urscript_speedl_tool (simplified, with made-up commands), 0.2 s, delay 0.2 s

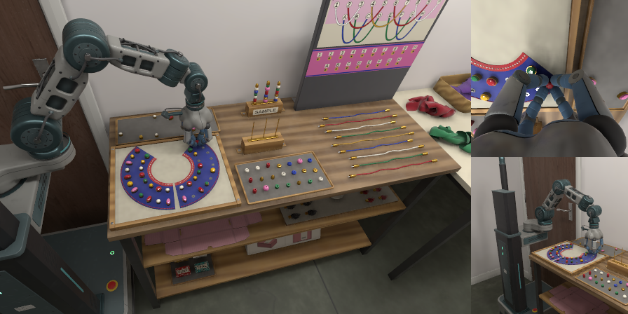R -87 751 750, 1 100 1, 52 -1 86, 12, tips 0 -16 157, 16 0 157, 0 15 156, -15 0 157. Base. Camera 787, 5 74 67, 100 -7 0

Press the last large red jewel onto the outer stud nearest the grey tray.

speedl(in_tool([0.004, -0.001, -0.070, 0.00, 0.00, 0.00]), a=5)
rq_move(239)
set_thumb([0.000, -0.030, 0.013])
set_index([0.045, 0.000, 0.020])
set_middle([0.000, 0.044, 0.019])
set_ring([-0.044, 0.000, 0.019])
set_base([0.000, 0.000, 0.00])
